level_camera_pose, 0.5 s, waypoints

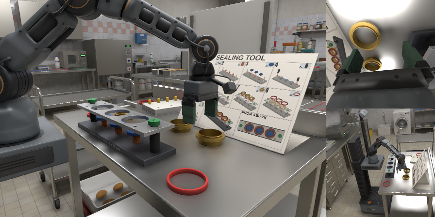R 106 179 626, -1 100 0, -71 -1 -70, 94. Base. Camera 273, 0 24 97, 100 1 0
R527545406499600500429499430094 B500500500

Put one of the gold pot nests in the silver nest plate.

R536556412499600500448499414094
